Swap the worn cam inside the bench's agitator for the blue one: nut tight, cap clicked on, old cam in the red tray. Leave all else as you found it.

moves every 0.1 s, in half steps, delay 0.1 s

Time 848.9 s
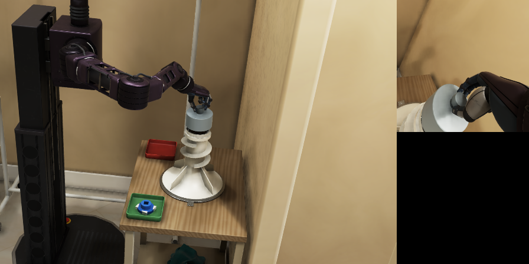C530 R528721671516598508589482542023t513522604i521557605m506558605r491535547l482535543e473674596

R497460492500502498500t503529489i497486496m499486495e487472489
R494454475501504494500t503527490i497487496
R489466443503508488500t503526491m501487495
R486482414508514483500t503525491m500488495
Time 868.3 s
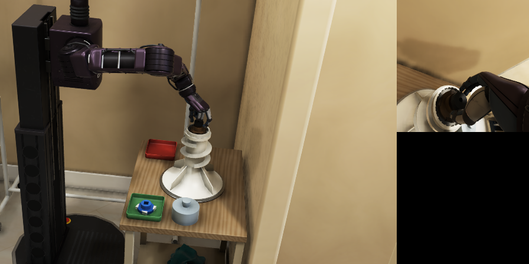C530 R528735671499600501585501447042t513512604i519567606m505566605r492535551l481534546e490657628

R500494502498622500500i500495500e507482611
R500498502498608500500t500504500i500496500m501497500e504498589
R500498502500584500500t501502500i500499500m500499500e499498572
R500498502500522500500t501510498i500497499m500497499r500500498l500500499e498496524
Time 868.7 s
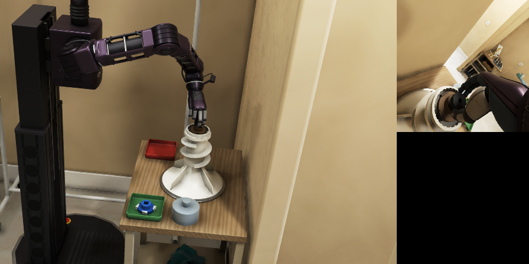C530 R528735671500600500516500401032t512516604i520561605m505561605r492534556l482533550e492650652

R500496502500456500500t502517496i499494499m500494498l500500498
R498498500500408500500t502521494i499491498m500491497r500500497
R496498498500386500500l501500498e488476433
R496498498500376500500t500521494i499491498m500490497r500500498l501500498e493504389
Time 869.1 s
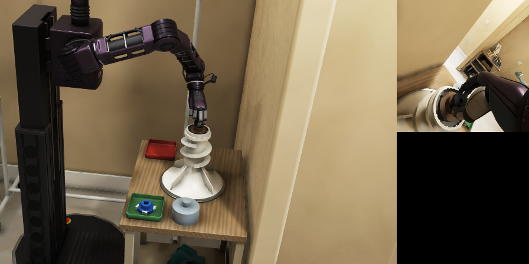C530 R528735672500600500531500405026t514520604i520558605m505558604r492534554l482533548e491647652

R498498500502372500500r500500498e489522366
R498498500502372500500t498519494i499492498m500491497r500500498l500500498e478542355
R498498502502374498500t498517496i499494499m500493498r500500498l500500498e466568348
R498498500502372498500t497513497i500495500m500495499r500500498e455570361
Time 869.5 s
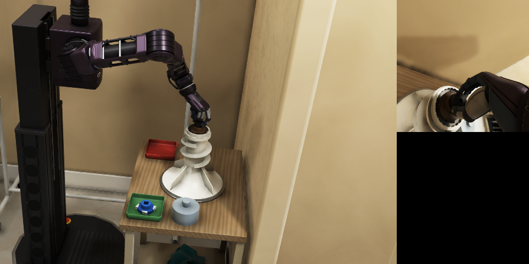C530 R528735672499600500593501463025t515520604i520558605m505558605r492534551l483533546e489650628

R498498498500376498500t497510498i500497500m500495499r500500498l500500498e454548397
R498498500500390498500t496507498i500497499m500496499r500501498e462528432
R498498500500414498500t497504499i499498499m500497499e476522459
R500500500502476498500t499502500i500499500m500498500r500500501l500500501
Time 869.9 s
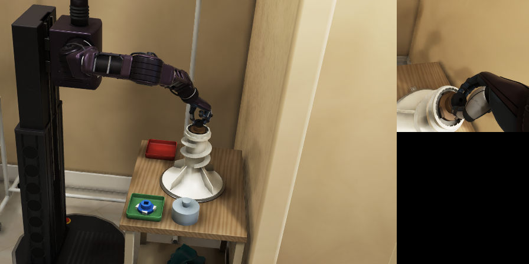C530 R528735672499600499589501545026t514521604i520559605m505559605r492534549l482533544e481661607

R500500500500542498500t501499500i500501500m500500499
R500498500500590500500t501498500i500503500m500503500
R500500502500614500500t501495500i500504500m500504500
R500500502500624500500t500493500i499507500m500507500r500500502l500500501e548488581
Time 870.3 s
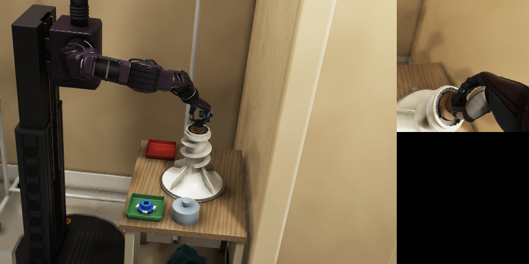C530 R528735671499600500595501531030t514519604i521562605m505561605r492534550l482533545e481665606

R497498506500624500500t499494500i499505500m500505500l501499502e551442617
R497498506498626500500i500502500m500502500l501499502e542418645
R498498502496626500500t499506500i500495500m500495500r499500505l500500504e526420651
R500496500496626500500t499506500i500495500e512440648
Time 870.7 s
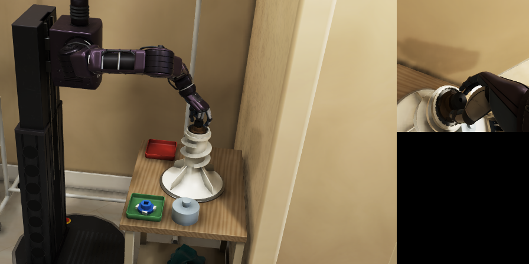C530 R528735672499600501584502446042t514512605i520567605m505567605r492534551l483532547e491657627

R500494500498624498500i500495500m500495500e506472621
R500496502498610498500t499500500r500500501e503494593
R500498502500584500500t500505499i500498499m500498499r500500499e499500568
R500498502500520500500t501513497i499495499m500495498r500500498l500500498
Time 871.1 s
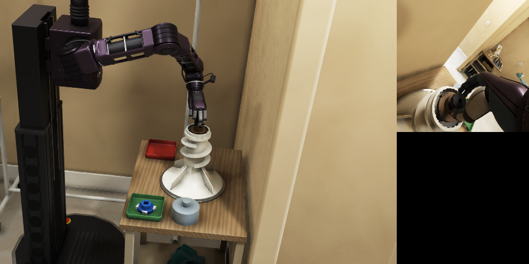C530 R528735671500600500515500401032t512517605i520562605m505561605r491534556l482533550e492650652

R498498502500456500500t502521494i499492498m500492497r500500497l501500498e493482487
R498496498500408500500t503521494i499492498m499492497
R498498498500386500500t502521494i499491498m499491497r500500498l501501498e491480427
R498498498500374500500i499491498m500491498r500500498e492502391
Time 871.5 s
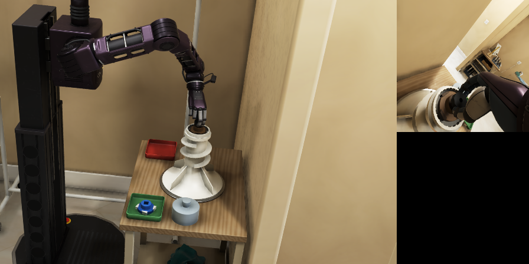C530 R528735672500600500531500405026t512520604i520559604m505559604r491534553l482533548e491647652

R500498500502372500500t501521494m500492498r500500498l500500498e488520370
R498498502502372500500t500520494r500500498l500500498e478544353
R498498502502374500500t500518495i499493499m500494498r500500498e467570346
R498498502500374498500t499514496i500494499m501495498r500500498l500500498e455568361
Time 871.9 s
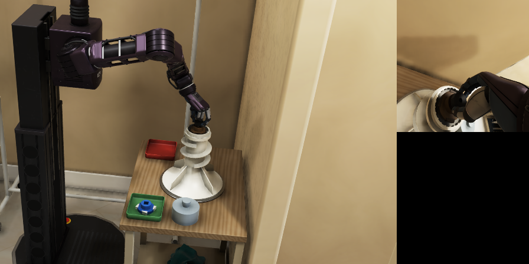C530 R528735672499600500593501464025t513520604i520559605m505558604r492534551l482534546e489650628

R498498500500376498500t499512497i500495499m501496499r500501498e453540399
R498498500500390498500t498509498i500496499m500497499l500501498e464518438
R500498502502414498500t499507498i499497499l500501499e476516459
R500498502502476498500t500502500i500498500m500498500l500500501
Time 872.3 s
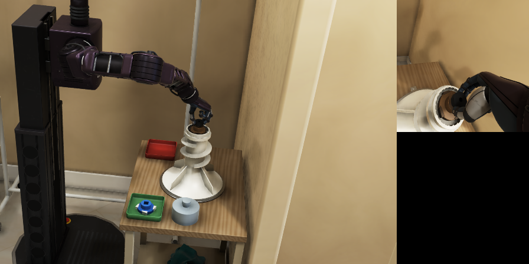C530 R528735671499600499589501545026t512521604i520560605m505560605r492534549l482534544e481659607

R500498502500542498500t501499500i500501500m500501500r500499501
R498498502500592500500t500497500i500503500m500503500
R500498502500614500500t501495500i500505500m500505500
R500498504500622500500t501493500i500507500m500506500r500500502l501499502e548484585
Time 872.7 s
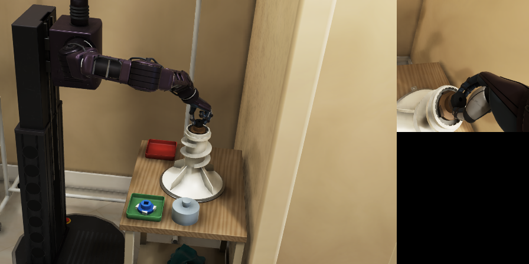C530 R528735671499600500595501530030t512519604i520562605m505561605r492534549l482534544e481664607

R497500506498624500500i500504500m500504500l501499503e551442621
R500498504496626498500r500501504e540420645
R498498502496626500500t500506500i500495500m500496500r500500505l500500504e523422653
R500496500498628500500t500506500e512448642
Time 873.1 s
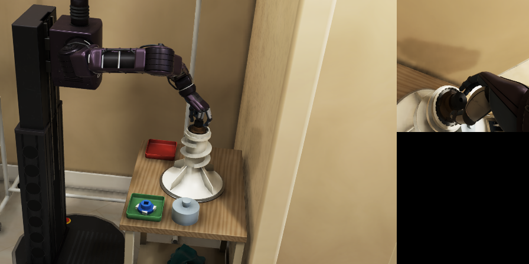C530 R528735672499600501585501447042t513512604i520567605m505566605r492534552l482533547e490657628

R500494500498626500500i500495500m500496500e507478619
R500496502498608500500t500504500i500495500m500496500e504498589
R500498502498586500500i499499500m500499500e499500570
R500498502500554500500t502511498i499496499m500496499r500500498l500500498
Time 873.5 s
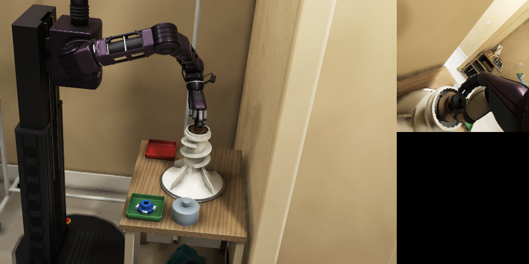C530 R528735671500600500516500401032t512517604i520561605m505561605r492533556l482533550e492650652

Rt502519495i499493498m500493497
Rt503520494i499492498m500492497r500500497l501500498
Rt503521494i499490498m500490497l501501498
Rr500500498
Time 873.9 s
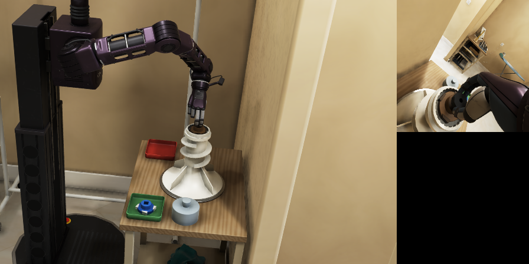C530 R528735672500600500492500400026t512520604i520559605m505560604r492533553l482533548e492651657

R498498498500484500500r500500498l500500498
R498498500500452500500t503520494r500500498l500500498e494482479
R498498500500418498500t502518495i499493499m500493498r500500498
R498498500500394498500t501516496i499494499m500494499r500500498l500500498e489472445
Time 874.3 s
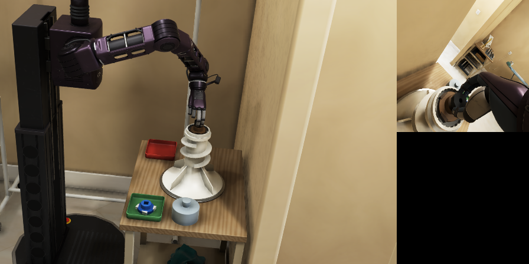C530 R528735672500600500514500401026t512520604i520558605m505559604r492533551l482534545e492649655

R498498500500380500500t501514497i500495499m500495499r500500498e491490409
R500498500500376500500t500512497i500496499m500496499r500501498l500501498e491512383
R498500500502374500500t500509498i500497499m500497499e485534366
R498500502502374500500t500508498e474562349
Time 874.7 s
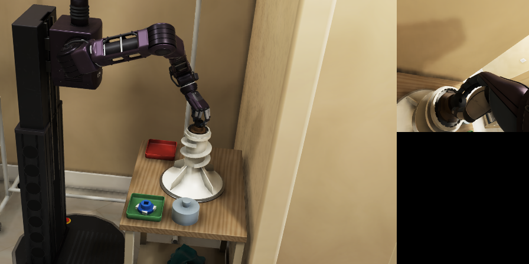C530 R528734672500600500583500444027t513519604i520559605m506559605r492534548l482534543e490647639

R498500502502376500500r499501499e462570354
R498498500500376498500t500510498i499495499m500495499e453558379
R498498500500382498500t500516496i499492499m499493498r500501500e458530418
R498500502500400498500t500518495i499490498m499491497r500501500e471516451
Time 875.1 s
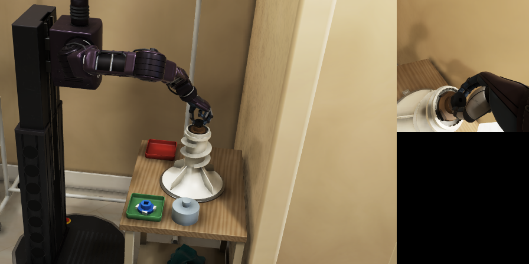C530 R528735671499600499596501528027t513520604i520560605m506560605r491535547l482535543e483658612

R498498502502444498500t500510498i500494499m500495499e483518470
R498500502502512500500t501500500i500499500m501500500r500499500
R498500502500570502500t500497500i500502500m501502500r500499500
R500500502500606500500t501495500i500504500m500504500
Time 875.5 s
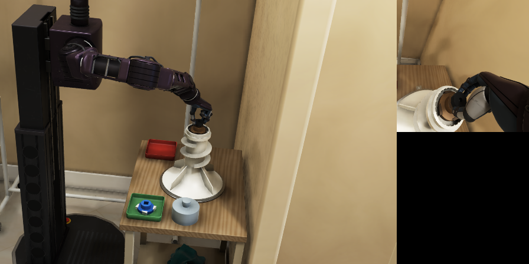C530 R528735671499600500588501547028t513520604i520561605m505561605r492535548l482535543e480662605

R500498502500620498500t501493500i500506500m500506500r500500501l500500501e542508562
R500498504500626500500t500493500r500498502l500499503e551464601
R500500504498626500500t499496500i500502500r500499505e547428637
R500498504496626500500l500499504e533416654
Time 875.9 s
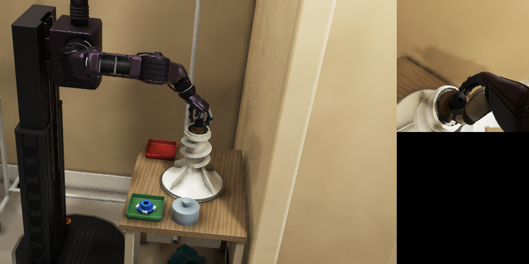C530 R528735671499600501594502467041t513513604i520566605m506566605r492533549l482534545e487663617

R498496500496626500500t500506500i500495500m500495500r500501506l500499505e516428652
R498496498498626500500t500506500e508462629
R500496500498618498500i500495500m500495500r500500502e505492599
R500496502498600500500t500504500i500496500m500495500e502504579
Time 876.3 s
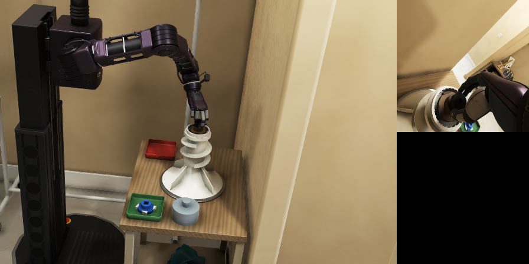C530 R528735671500600501534501406033t513516604i520562605m506563605r492534555l482533550e492650645

R500498502498556500500i499498499m500498499
R500498502500490500500t502512498i499495499m500496499r500500498l501500498
R498498500500430500500t502518495i499493498m499494497r500500497e492476475
R498496500500396500500t501514497i500495499m499495499e489470451
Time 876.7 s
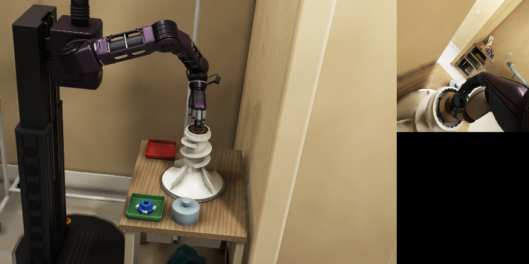C530 R528735672500600500514500401027t513519604i520559605m505559605r492534554l482533549e492649655

R496498498500380500500t500515496i500495499m500495498r500500498l501500498e490486413
R498498498502374500500t499517495i499493498m500494498r500500498e489506384
R498498500502372500500t499518495r500500498l500500498e483532360
R498498502502372500500t499519495i499491498m500492498r500500498l500500498e473562345
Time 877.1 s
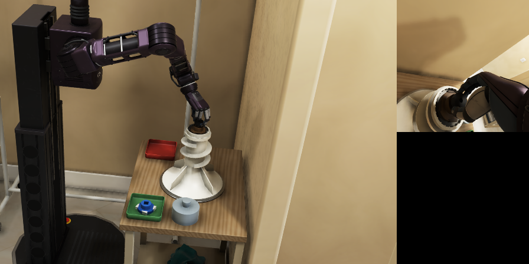C530 R528735672499600500583501444026t514520604i520558605m505558604r492533552l483533547e490647639

R498498500500374498500t498518495r500500498e460568350
R498498498500374498500t499517496r500500498l500500498e453554379
R498498498500382498500t498515496i499493499m500493498r500501498e458528418
R498498500502400498500t498512497i499494499m500494498l500501499e469516449
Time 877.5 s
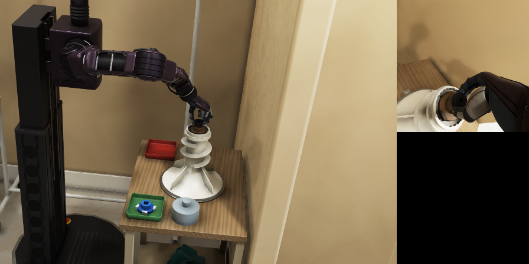C530 R528735672499600499596501528025t513520604i520558605m505559605r492533549l482533545e483658612

R500498500502444498500t499506498i499496499m500497499e483518470
R500498500500512498500t500501500i500499500m500499500r500499501l500500501
R500498500500568500500t500498500i500502500m500502500r500499501
R500498500500604500500t500496500i500504500m500503500
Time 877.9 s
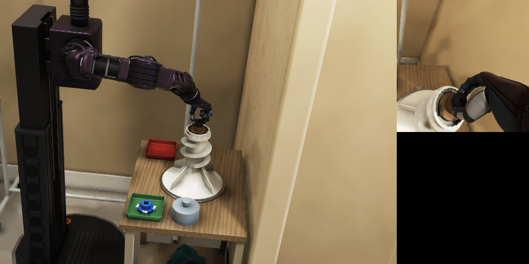C530 R528734672499600500588501547028t513519604i520559605m505560605r492534549l482533544e480662605

R500498500500620500500t500493500i500507500m500506500r500500501l500500501e542508562
R498500504500624500500i499507500m500507500r500500502l500500503e550462603
R497500506498626500500i500503500m500504500r500501504e547428637
R500498504496626500500l500500503e532418650
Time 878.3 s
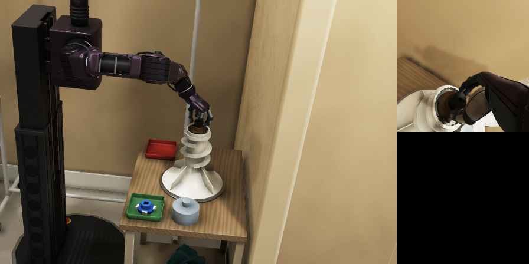C530 R528735671499600501594502466041t513513604i520567605m505567605r492533551l482533547e487662617

R500498500496626500500t500506500i500495500m500495500r499500504l500500503e516430650
R500496498498626500500i500495500e507462631
R498496500498618498500i500495500m500495500e505490599
R498498502500600500500t500499500i500495500m500495500r500500501e503504577
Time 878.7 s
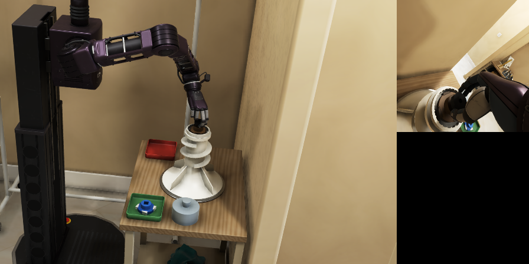C530 R528735671500600500534500406034t513516605i520563605m505563605r491533555l482533550e492650646

R500498502500556500500t500504500i499498500m500499500
R500496502500488500500t501512498i499496499m500496499r500501498l501500498
R498496500500428500500t502522494i499491498m500491497r500500497e493476473
R498498500500394500500e489470449
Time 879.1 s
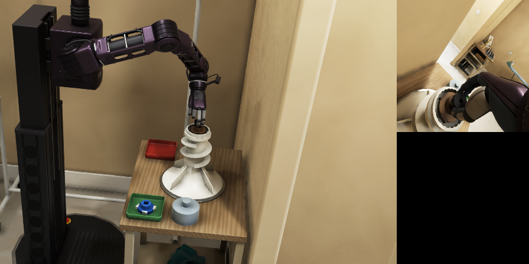C530 R528734672500600500514500401028t513519604i519559605m505560605r491534554l482533549e492649655

R498498500500380500500t501520494i499491498r500500498l501500498e490488415
R498498500500376500500t500519494r500500498e489508384
R498498500502372500500t499517495i499492498m499493497r500500498l500500498e483532360
R498498502502372500500t499515496i500494498m499494498r500500498l500500498e473560341
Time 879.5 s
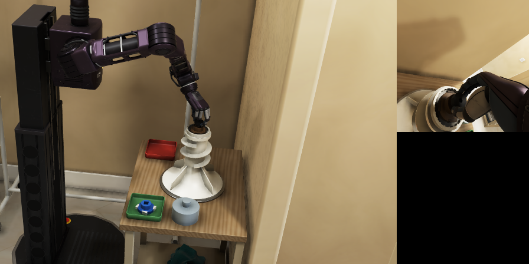C530 R528734672499600500582500443026t514520604i519559605m506559605r492534552l483533547e490647640

R498498502502372498500t498513497i500494499m500495499r500500498e460570348
R498498500500374498500t498511498i500494499m500495499r500500498l500501498e453556379
R498498500500380498500r500501498e458530418
R498498500500398498500t498510498i499494499l500501498e469516449
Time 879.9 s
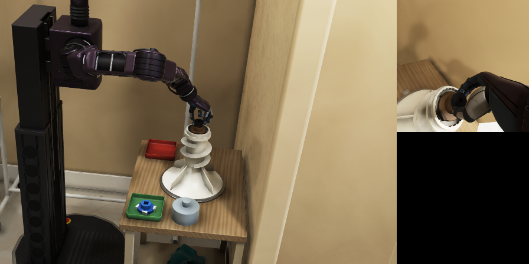C530 R528734672499600499596501528027t514520604i520559605m505560605r492533549l482534545e483658612

R498498500502444498500t499506499i499497499m500497499l500500499e483518470
R498498500502510498500t501500500i500499500m500499500r500499501l500499501
R498500500500568500500t500498500i500502500m500502500l500500501
R500498502500604500500t501496500i500504500m500504500l500500501
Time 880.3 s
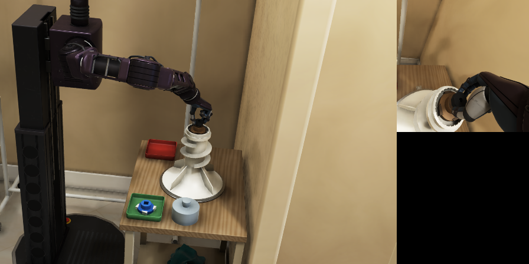C530 R528734671499600500588501547028t513520605i520560605m505560605r492534549l482534544e480662605

R500498504500620498500t500492500i500506500m500507500r500500501l500500501e544504566
R499498506500624498500t500493500i500506500m500505500r500500502l501499502e550462603
R500500504498624500500t499496500i500503500r500501504l501498503e545430633
R500498502498624502500r500500504e532420650
